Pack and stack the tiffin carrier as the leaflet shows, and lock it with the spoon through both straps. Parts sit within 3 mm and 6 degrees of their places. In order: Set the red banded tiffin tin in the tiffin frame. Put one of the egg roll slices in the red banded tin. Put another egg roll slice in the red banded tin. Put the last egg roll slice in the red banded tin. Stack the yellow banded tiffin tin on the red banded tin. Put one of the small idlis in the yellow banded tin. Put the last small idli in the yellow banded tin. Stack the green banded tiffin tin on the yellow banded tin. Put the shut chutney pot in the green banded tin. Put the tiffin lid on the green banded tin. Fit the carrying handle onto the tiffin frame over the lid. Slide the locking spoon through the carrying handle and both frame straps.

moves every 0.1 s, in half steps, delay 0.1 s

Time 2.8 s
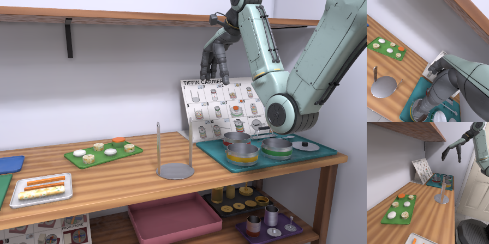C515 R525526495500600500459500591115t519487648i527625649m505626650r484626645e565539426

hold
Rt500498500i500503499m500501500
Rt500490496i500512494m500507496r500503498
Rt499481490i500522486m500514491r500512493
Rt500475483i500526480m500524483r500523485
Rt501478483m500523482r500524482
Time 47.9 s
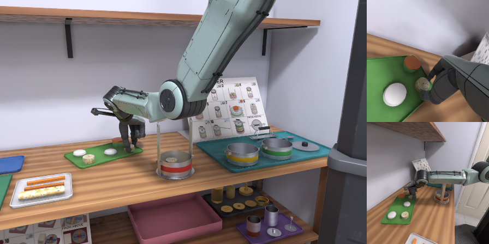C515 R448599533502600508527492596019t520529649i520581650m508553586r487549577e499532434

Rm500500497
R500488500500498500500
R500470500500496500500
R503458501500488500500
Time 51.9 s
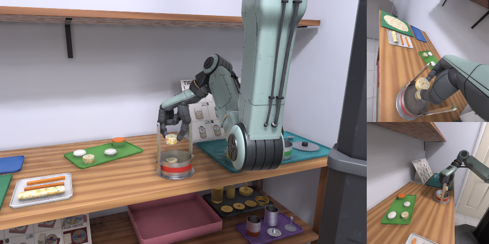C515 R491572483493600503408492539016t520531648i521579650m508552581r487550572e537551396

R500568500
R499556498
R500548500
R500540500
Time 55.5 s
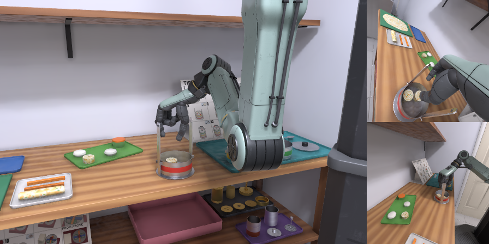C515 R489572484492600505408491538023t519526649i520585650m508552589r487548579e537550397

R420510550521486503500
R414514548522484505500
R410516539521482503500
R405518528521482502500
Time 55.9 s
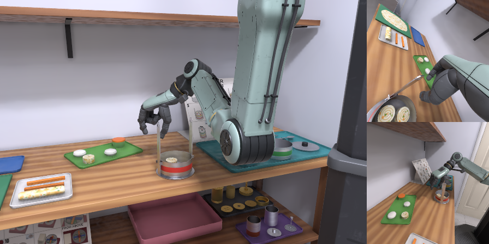C515 R472573496489598519405484525024t519526649i520586650m508552589r487548579e533550404

R400522513519480498500
R400528502516478493500
R401530499513482490500
R400528502508484490500
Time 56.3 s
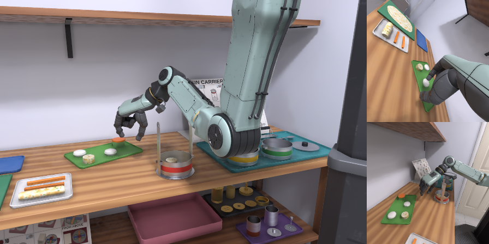C515 R450578500488595530401485508024t519526649i520586650m508552589r487548579e527548411

R399526505505488487500
R399526509502490486500
R405524508501490488500
R415522506502492490500
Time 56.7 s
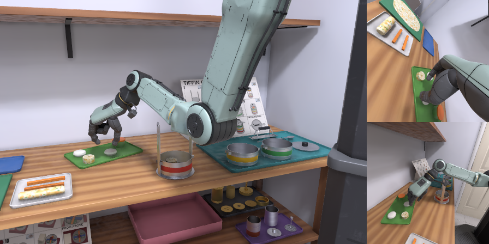C515 R428584501495594533400496498024t520526649i520586650m508552589r487548579e514543421

R437516502503494492500
R462508500
R482504499501498497500
R491502500
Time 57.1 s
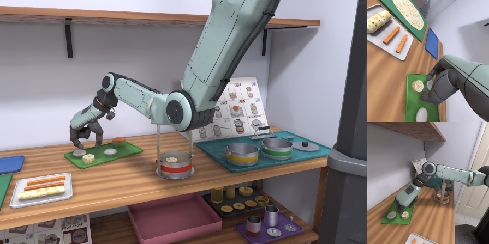C515 R414588502500594534400502494024t520526649i520586650m508552589r487548579e503537427

hold
hold
hold
hold
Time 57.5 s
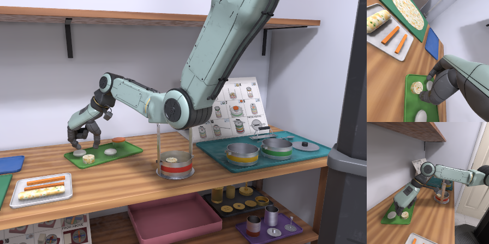C515 R413588502501594534400503493024t520526649i520586650m508552589r487548579e502537428

R500518500t500497500i500502500
R500534500
R500540500
R500540500
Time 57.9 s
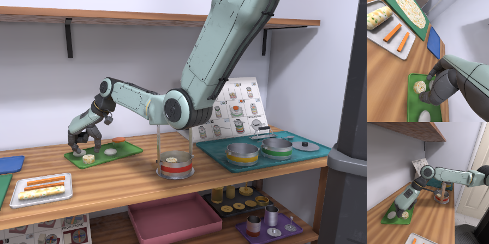C515 R413593502501594534400503493027t519524649i520588650m508552589r487548579e502537428

R500532500
R500522500
R500510500
hold
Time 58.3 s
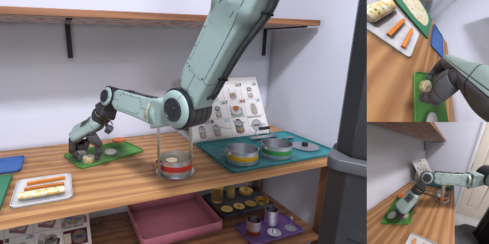C515 R413600502501594534400503493028t519524649i520588650m508552589r487548579e502536428

R500500500
hold
Rt500503500i500499500
Rt500507500i500495500
Ri500492500
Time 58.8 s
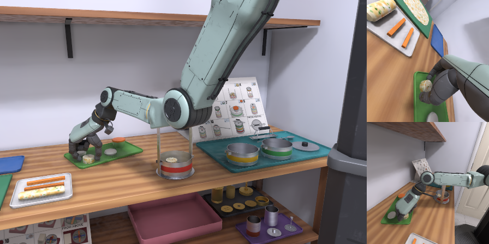C515 R413600502501594534400503493026t519525649i520588650m508552589r487548579e502536428

Rt500506500i500495500
Rt500501500i500499500
Rt500505499i500496499m500500498r500500499
Rm500500496r500500496
Rt500507499i501494499
Ri501494499m500500496r500500496
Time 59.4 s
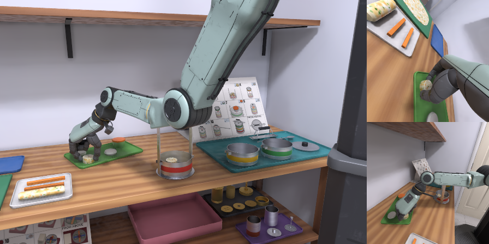C515 R413600502501594534400503493019t519530649i520584650m508552588r487548578e502536428

Rm500500496r500500497
Rm500500496r500501497
R500496500m500500497
R500484500
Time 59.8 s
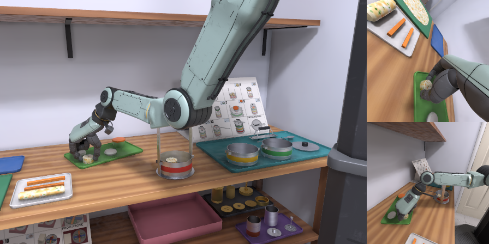C515 R413600502501594534400503493018t519531649i520583650m509552583r487548574e502536428

R503468501498502501500m500501499r500501498
R512456508498510501500
R525448515500520500500
R537436523500528500500
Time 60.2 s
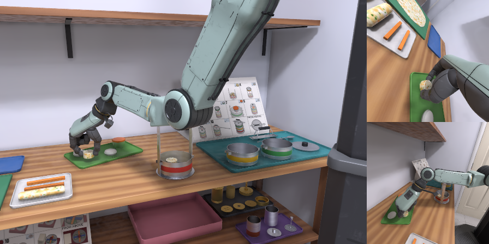C515 R414593503501594533400502497017t519531649i520583650m509553581r487550571e503537427

R543426527500534500500
R549424526500536500500
R554428522501536497500
R559436515501536497500
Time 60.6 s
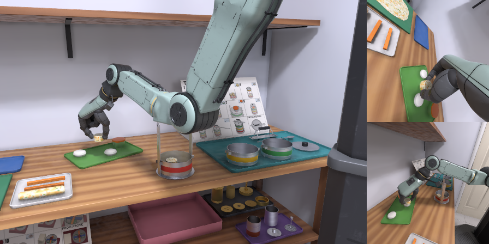C515 R422580507507594532402502517017t519532649i520583650m509553580r487550571e506539426

R565444508499538498500
R574454499499538498500
R580460492501536497500
R584470481499536498500
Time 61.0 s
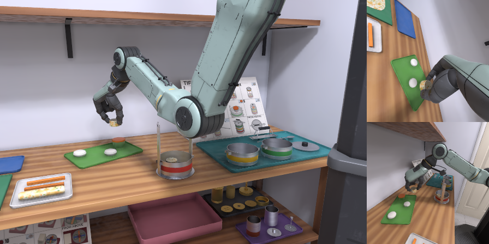C515 R438565510517594528412502547017t519532649i520582650m509553580r487550571e510541423

R587474473499536498500t501505499i500495499
R591480467499536498500
R591484463499538498500
R587488460499538498500
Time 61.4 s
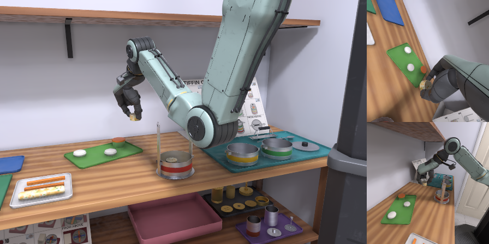C515 R458559504524595523428502569016t520532649i520582650m509553580r487550571e517545416

R583488460498536496500
R578486464498536496500
R575486466498538496500
R569486468498538496500
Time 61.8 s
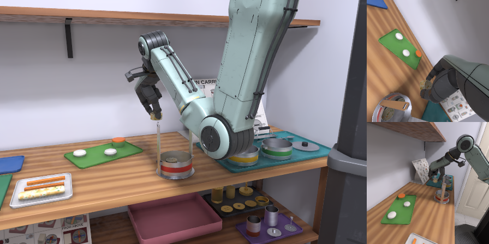C515 R477556495529595515450502587016t520532649i520582650m509553580r487550571e524548408

R564486473501536497500
R558486478499534498500
R551488481498530496500
R535490486498522496500
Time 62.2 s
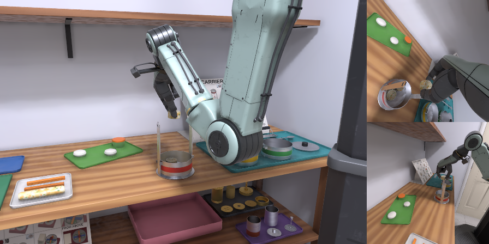C515 R491553489532595506476502597016t520532649i520582650m509553580r487550571e527549404

R520494491499514498500
R511498495499508498500
R505500498499504498500
R502500499499502498500
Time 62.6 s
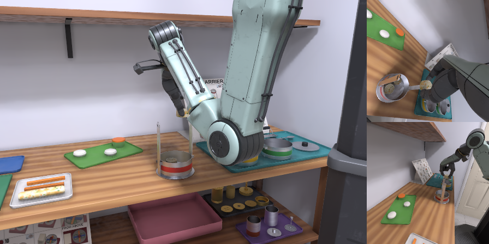C515 R497551486533594502488502599016t520532649i520582650m509553580r487550571e528549403

hold
hold
R500522500
R499548498
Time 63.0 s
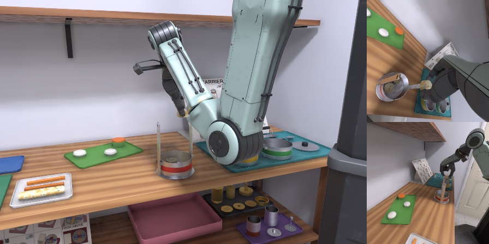C515 R498551486534594501489503599016t520532649i520582650m509553580r487550571e527549404

R499574498
R500592500
R500600500
R500600500
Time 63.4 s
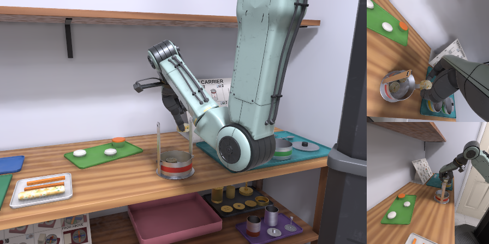C515 R497564486534594501489503599016t520532649i520582650m509553580r487550571e533550397

R502586499
R502570499
R500556500
R499548498
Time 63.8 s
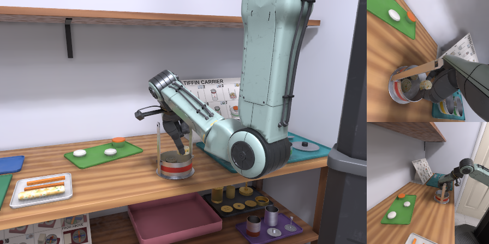C515 R498586486534594501489503599016t520532649i520582650m509553580r487550571e538551391

R499540498
R500532500
R501524502
R500518500
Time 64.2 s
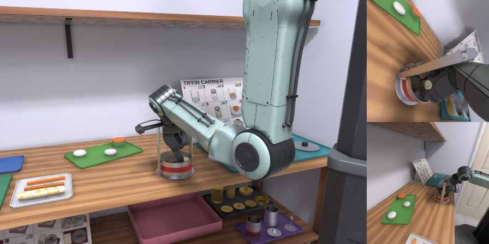C515 R497595486534594501489503599016t520532649i520582650m509553580r487550571e539551389

hold
R500502500
hold
hold
Rt500503499i500496499
